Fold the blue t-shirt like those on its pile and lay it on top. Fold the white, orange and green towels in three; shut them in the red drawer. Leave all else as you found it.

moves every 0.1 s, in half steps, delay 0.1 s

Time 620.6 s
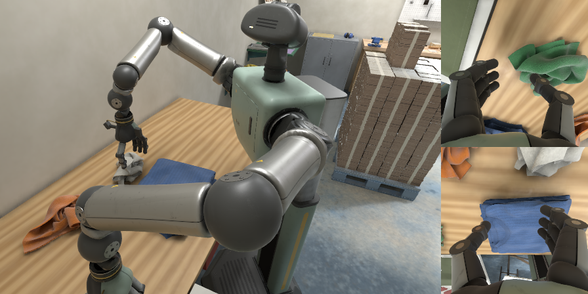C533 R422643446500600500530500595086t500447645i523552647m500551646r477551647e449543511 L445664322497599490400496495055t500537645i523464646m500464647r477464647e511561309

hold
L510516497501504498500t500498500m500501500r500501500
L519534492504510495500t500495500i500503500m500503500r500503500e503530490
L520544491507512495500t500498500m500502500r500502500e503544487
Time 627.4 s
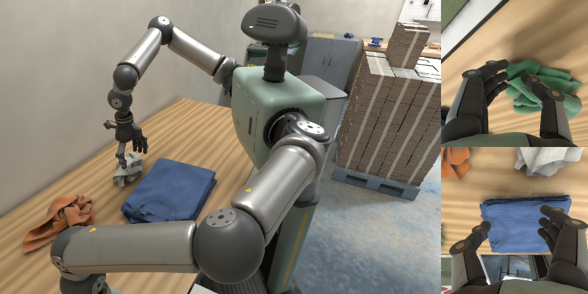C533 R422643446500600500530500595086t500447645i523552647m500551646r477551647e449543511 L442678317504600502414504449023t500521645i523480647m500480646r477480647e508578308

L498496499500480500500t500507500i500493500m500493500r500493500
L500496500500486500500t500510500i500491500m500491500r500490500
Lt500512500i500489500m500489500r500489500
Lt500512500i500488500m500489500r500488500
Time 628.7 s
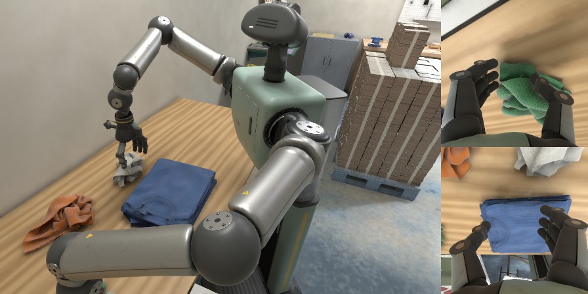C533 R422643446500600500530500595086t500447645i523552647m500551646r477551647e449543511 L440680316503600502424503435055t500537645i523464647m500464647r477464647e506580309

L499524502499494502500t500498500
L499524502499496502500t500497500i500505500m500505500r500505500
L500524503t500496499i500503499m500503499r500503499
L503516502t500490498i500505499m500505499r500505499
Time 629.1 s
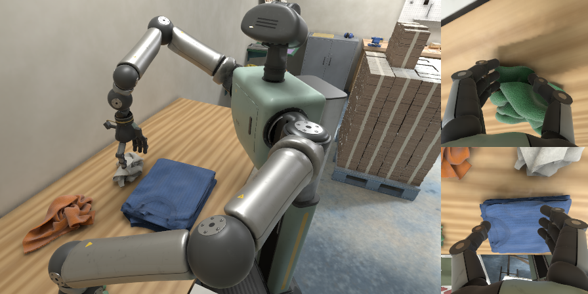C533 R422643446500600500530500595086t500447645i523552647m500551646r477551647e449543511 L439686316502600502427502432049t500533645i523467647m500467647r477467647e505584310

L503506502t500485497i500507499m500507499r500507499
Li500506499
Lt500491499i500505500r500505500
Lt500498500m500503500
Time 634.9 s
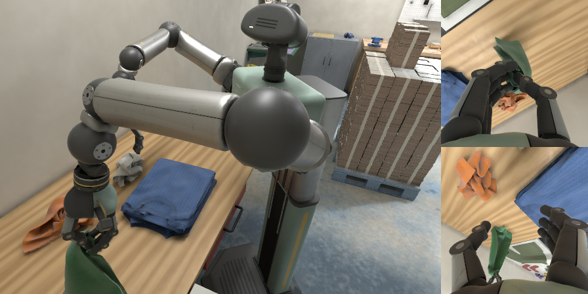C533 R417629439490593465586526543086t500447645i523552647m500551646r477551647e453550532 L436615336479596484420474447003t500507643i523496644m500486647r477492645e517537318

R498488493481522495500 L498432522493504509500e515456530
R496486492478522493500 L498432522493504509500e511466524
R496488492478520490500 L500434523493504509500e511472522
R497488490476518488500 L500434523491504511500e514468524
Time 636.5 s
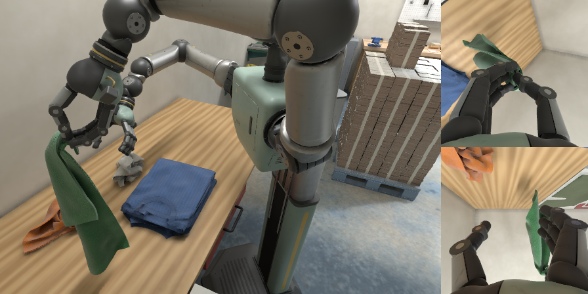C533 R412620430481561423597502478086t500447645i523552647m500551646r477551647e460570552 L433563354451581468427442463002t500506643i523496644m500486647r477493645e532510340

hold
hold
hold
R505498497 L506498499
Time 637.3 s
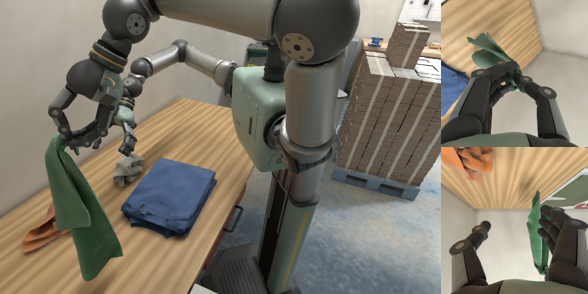C533 R413621429482562423598502478086t500447645i523552647m500551646r477551647e460570552 L433563353451581468427442463002t500506643i523496644m500486647r477493645e532510340

L504498498
hold
hold
hold
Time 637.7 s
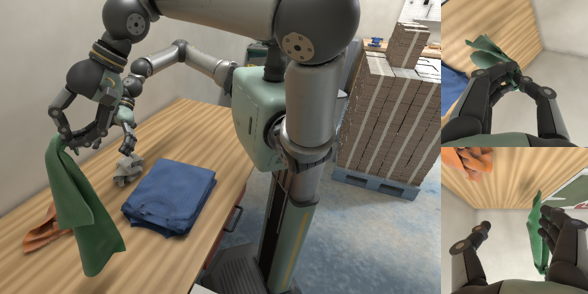C533 R413621429482562423598502478086t500447645i523552647m500551646r477551647e460570552 L433563353451581468427442463002t500506643i523496644m500486647r477493645e532510340

hold
hold
hold
hold
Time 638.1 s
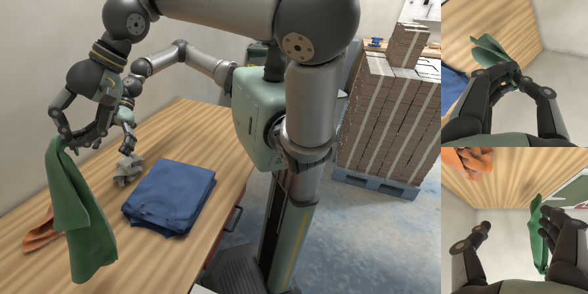C533 R413621429482562423598502478086t500447645i523552647m500551646r477551647e460570552 L433563353451581468427442463002t500506643i523496644m500486647r477493645e532510340

hold
hold
hold
hold
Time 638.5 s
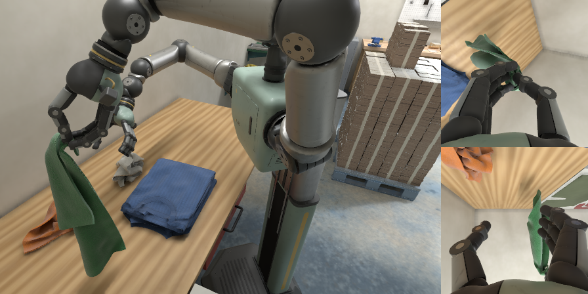C533 R413621429482562423598502478086t500447645i523552647m500551646r477551647e460570552 L433563353451581468427442463002t500506643i523496644m500486647r477493645e532510340

hold
hold
hold
hold
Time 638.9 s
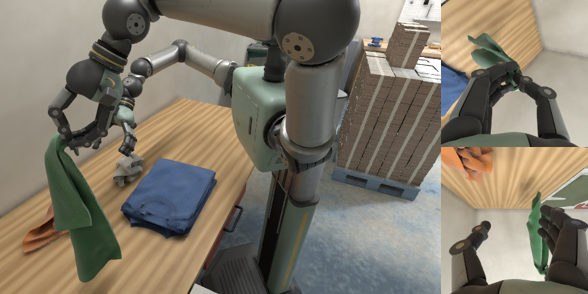C533 R413621429482562423598502478086t500447645i523552647m500551646r477551647e460570552 L433563353451581468427442463002t500506643i523496644m500486647r477493645e532510340

hold
hold
hold
hold
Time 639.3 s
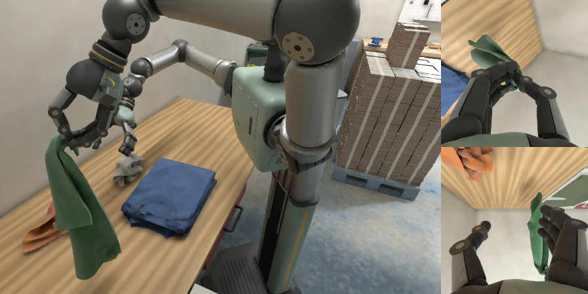C533 R413621429482562423598502478086t500447645i523552647m500551646r477551647e460570552 L433563353451581468427442463002t500506643i523496644m500486647r477493645e532510340

hold
hold
hold
hold
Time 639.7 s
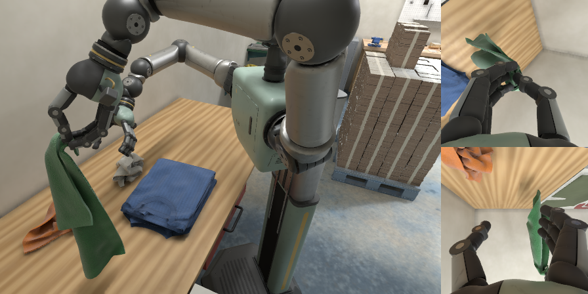C533 R413621429482562423598502478086t500447645i523552647m500551646r477551647e460570552 L433563353451581468427442463002t500506643i523496644m500486647r477493645e532510340

hold
hold
hold
hold
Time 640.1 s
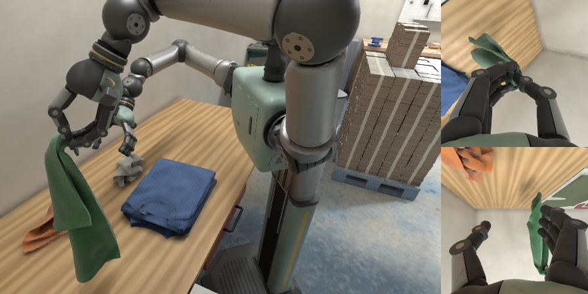C533 R413621429482562423598502478086t500447645i523552647m500551646r477551647e460570552 L433563353451581468427442463002t500506643i523496644m500486647r477493645e532510340

hold
hold
hold
hold
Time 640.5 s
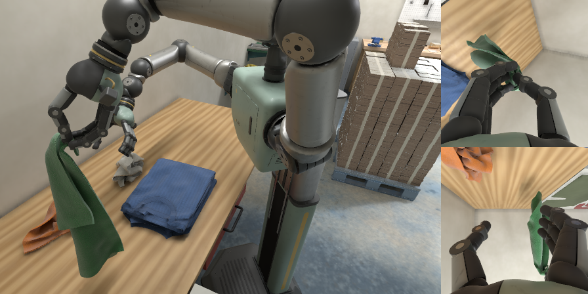C533 R413621429482562423598502478086t500447645i523552647m500551646r477551647e460570552 L433563353451581468427442463002t500506643i523496644m500486647r477493645e532510340

hold
hold
hold
hold
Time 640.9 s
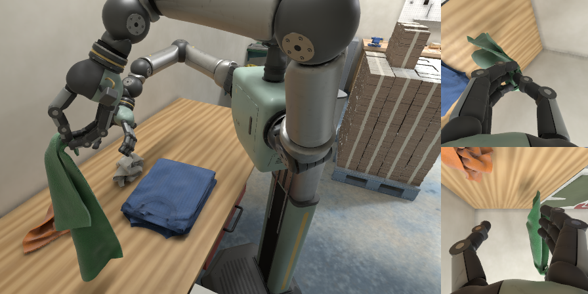C533 R413621429482562423598502478086t500447645i523552647m500551646r477551647e460570552 L433563353451581468427442463002t500506643i523496644m500486647r477493645e532510340

hold
hold
hold
hold
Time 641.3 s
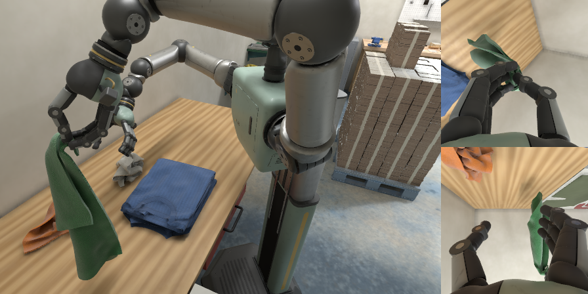C533 R413621429482562423598502478086t500447645i523552647m500551646r477551647e460570552 L433563353451581468427442463002t500506643i523496644m500486647r477493645e532510340

hold
hold
hold
L503478500
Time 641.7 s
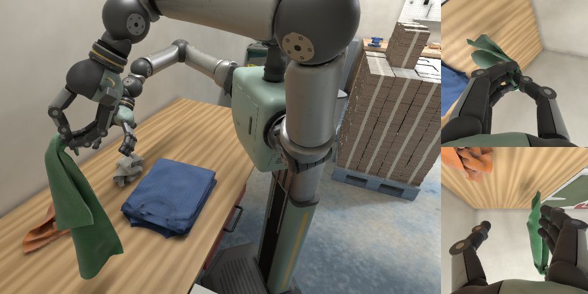C533 R413621429482562423598502478086t500447645i523552647m500551646r477551647e460570552 L433563353451581468427442463002t500506643i523496644m500486647r477493645e532510340

L503458500
L504450501
L504454501m500510496
L503472500
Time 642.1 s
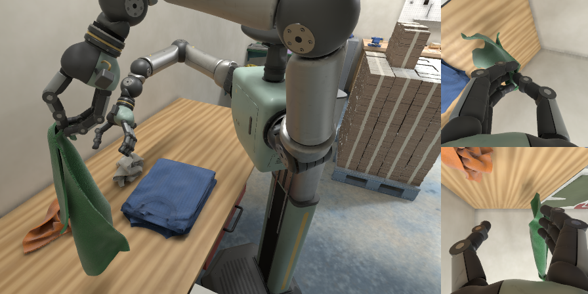C533 R413621429482562423598502478086t500447645i523552647m500551646r477551647e460570552 L434555353451581468427442463002t500505643i523496644m500486648r477495644e533509342

hold
L502498497
hold
hold
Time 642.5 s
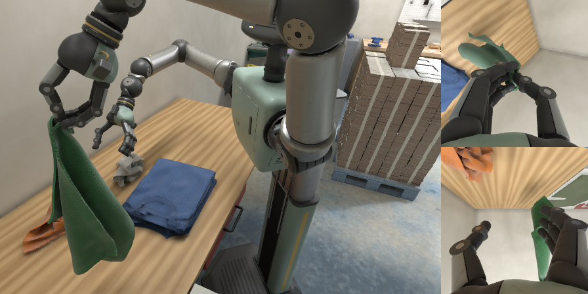C533 R412621429482562423598502478086t500447645i523552647m500551646r477551647e460570552 L433552353451581468427442463002t500505643i523496644m500486647r477495644e533508344

hold
B499499499
B496496496
B491490491
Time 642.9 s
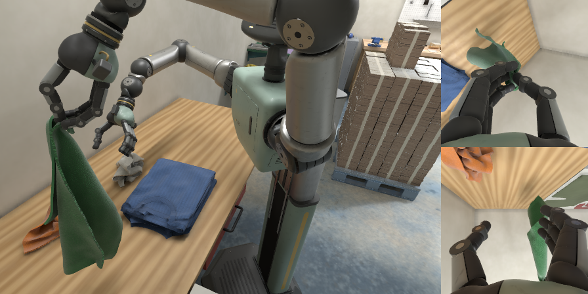C533 R413621430481562423598502478086t500447645i523552647m500551646r477551647e461570553 L433553353451581468427442463002t500505643i523496644m500486647r477495644e533508344

R505496504 B486484485
B481478480
B476472475
B472468471
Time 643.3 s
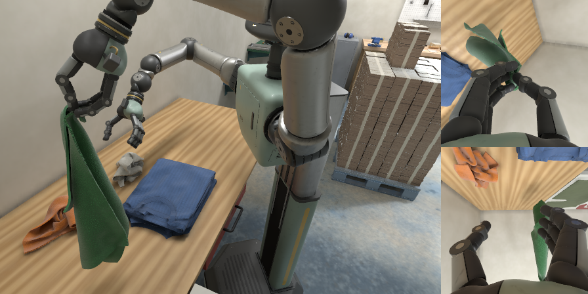C533 R417621446478562425596502473086t500447645i523552647m500551646r477551647e469570565 L434553368450582471425442467002t500505643i523496644m500486647r477495644e533508353

B467464466
B463460462
B461458460
B458454457
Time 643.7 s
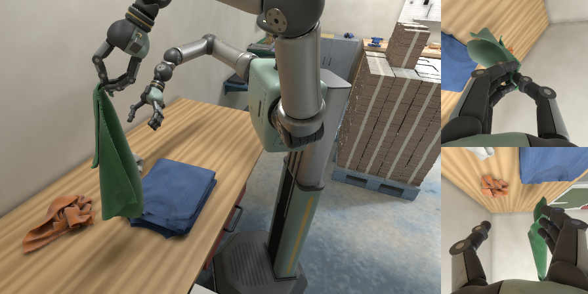C533 R429621481470562427593502463086t500447645i523552647m500551646r477551647e492570592 L437553403447581477422442475002t500505643i523496644m500486647r477495644e534508375

B456452455
B454450453
B453450452
B453449452
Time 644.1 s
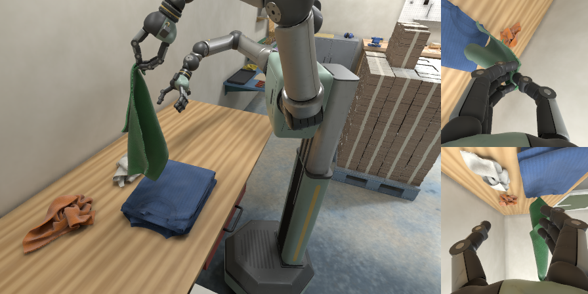C533 R447621519461562432587502452086t500447645i523552647m500551646r477551647e527570624 L445552440444581483420442485001t500505643i523496644m500486647r477496644e539508403

B453450452
B454450452
B455452454
B457453456
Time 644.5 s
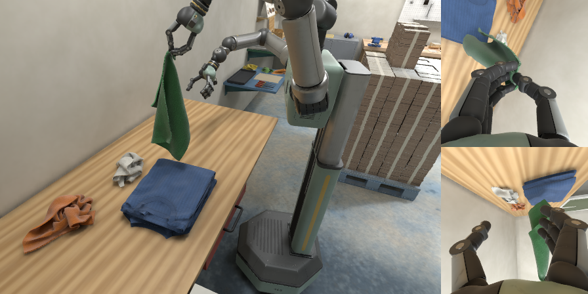C533 R478621566450561439578502438086t500447645i523552647m500551646r477551647e570570653 L464552489442581493419442499001t500505643i523496644m500486647r477496644e548508433

B460456459
B464460463
B467463465
B471468470
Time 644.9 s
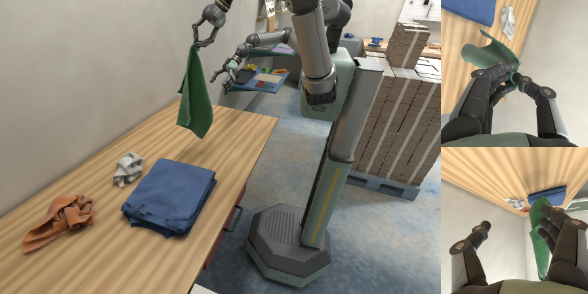C533 R507621598443561446570502429086t500447645i523552647m500551646r477551647e609570673 L483552523442581500419442509001t500505643i523496644m500486647r477496644e560508458

L499500494 B475473474
B480478479
B486483485
B491489490
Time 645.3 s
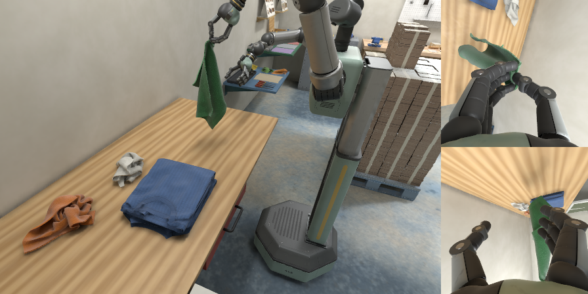C533 R526620614439561450564502424086t500447645i523552647m500551646r477551647e636570683 L496552541442581504420442515001t500505643i523496644m500486647r477496644e569508472

B496495495
hold
hold
hold
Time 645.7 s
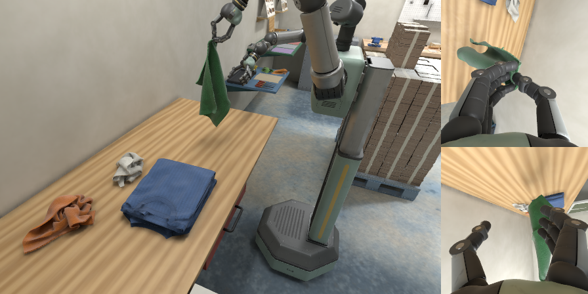C533 R528621617438562451563502423086t500447645i523552647m500551646r477551647e642570685 L498553544442581505420442516001t500505643i523496644m500486647r477496644e571508476

hold
hold
hold
hold
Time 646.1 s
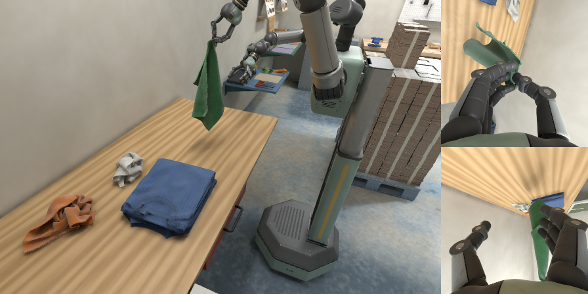C533 R529621617438562451563502423086t500447645i523552647m500551646r477551647e642570685 L498552544442581505420442516001t500505643i523496644m500486647r477496644e571508476

hold
hold
hold
hold
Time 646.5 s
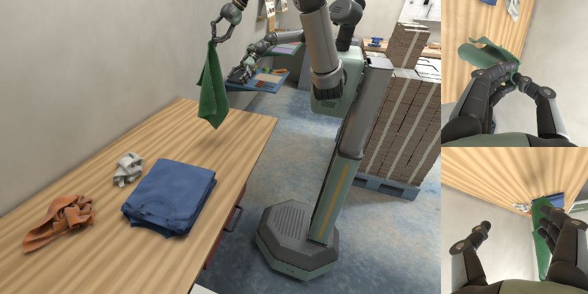C533 R528621617438562451563502423086t500447645i523552647m500551646r477551647e642570685 L498553544442581505420442516001t500505643i523496644m500486647r477496644e571508476

hold
hold
hold
hold
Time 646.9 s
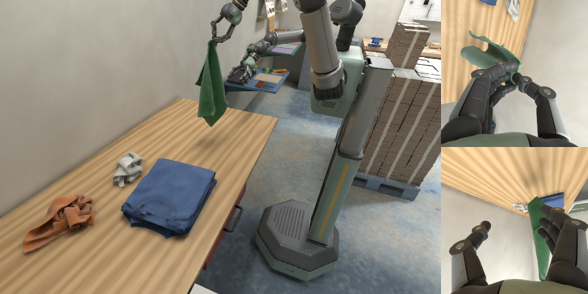C533 R528621617438562451563502423086t500447645i523552647m500551646r477551647e642570685 L498552544442581505420442516001t500505643i523496644m500486647r477496644e571508476

hold
hold
hold
hold
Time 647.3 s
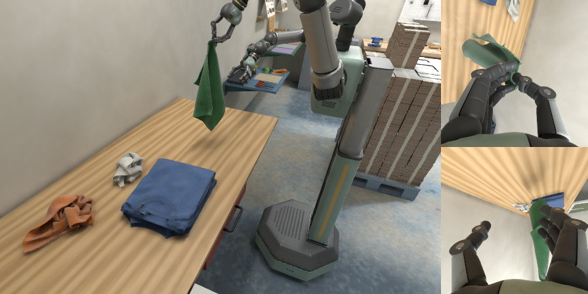C533 R528621617438562451563502423086t500447645i523552647m500551646r477551647e642570685 L498552544442581505420442516001t500505643i523496644m500486647r477496644e571508476

hold
hold
hold
hold
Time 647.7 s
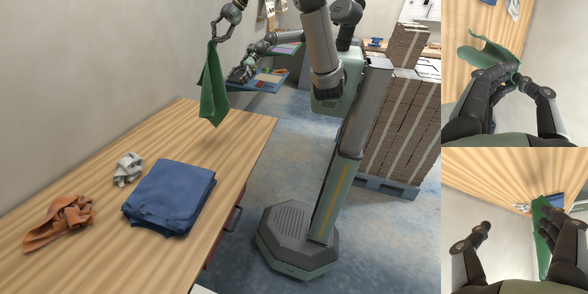C533 R528621617438562451563502423086t500447645i523552647m500551646r477551647e642570685 L498552544442581505420442516001t500505643i523496644m500486647r477496644e571508476

hold
hold
hold
hold
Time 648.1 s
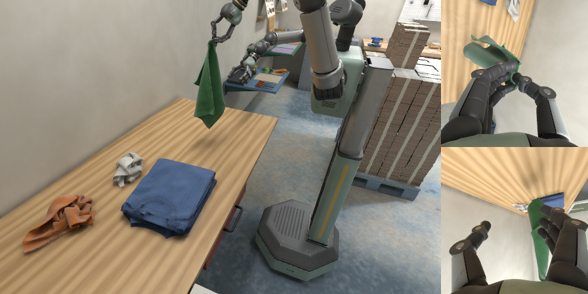C533 R528621617438562451563502423086t500447645i523552647m500551646r477551647e642570685 L498552544442581505420442516001t500505643i523496644m500486647r477496644e571508476

hold
hold
hold
hold
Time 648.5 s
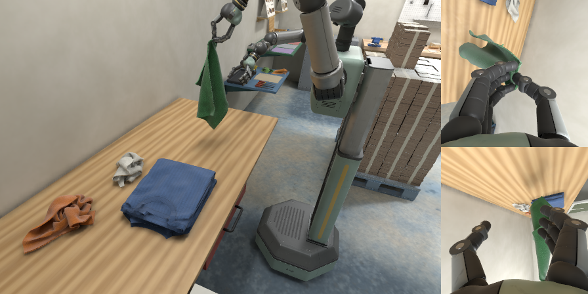C533 R528621617438562451563502423086t500447645i523552647m500551646r477551647e642570685 L498552544442581505420442516001t500505643i523496644m500486647r477496644e571508476

hold
hold
hold
hold
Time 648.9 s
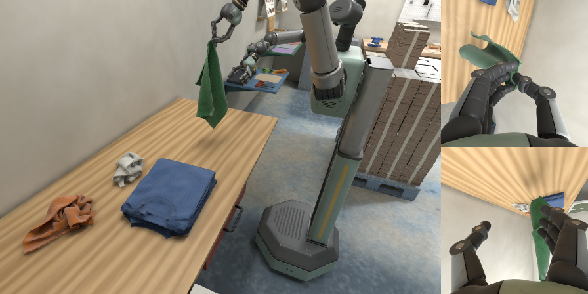C533 R528621617438562451563502423086t500447645i523552647m500551646r477551647e642570685 L498552544442581505420442516001t500505643i523496644m500486647r477496644e571508476

hold
hold
hold
hold
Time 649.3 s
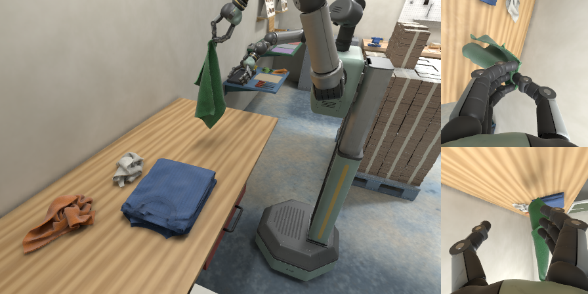C533 R528621617438562451563502423086t500447645i523552647m500551646r477551647e642570685 L498552544442581505420442516001t500505643i523496644m500486647r477496644e571508476

hold
hold
hold
hold
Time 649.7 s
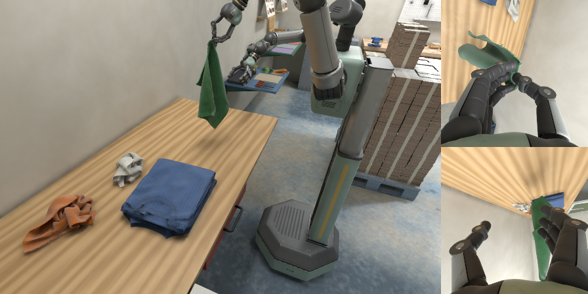C533 R528621617438562451563502423086t500447645i523552647m500551646r477551647e642570685 L498552544442581505420442516001t500505643i523496644m500486647r477496644e571508476

hold
hold
hold
hold
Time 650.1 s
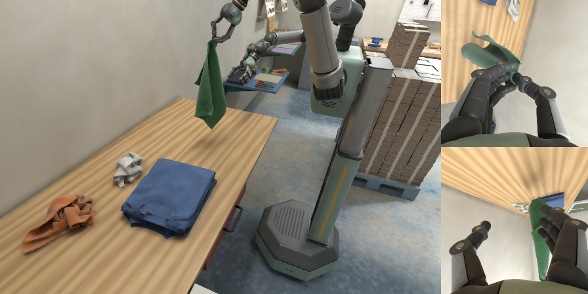C533 R528621617438562451563502423086t500447645i523552647m500551646r477551647e642570685 L498552544442581505420442516001t500505643i523496644m500486647r477496644e571508476

hold
hold
hold
hold
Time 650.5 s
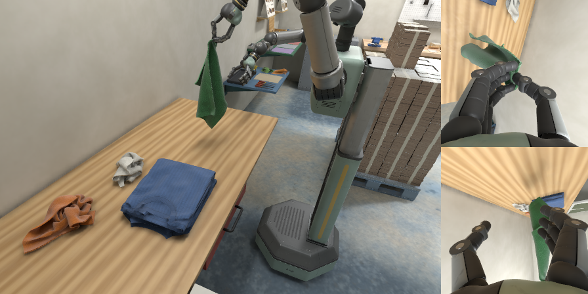C533 R528621617438562451563502423086t500447645i523552647m500551646r477551647e642570685 L498552544442581505420442516001t500505643i523496644m500486647r477496644e571508476

hold
hold
hold
hold
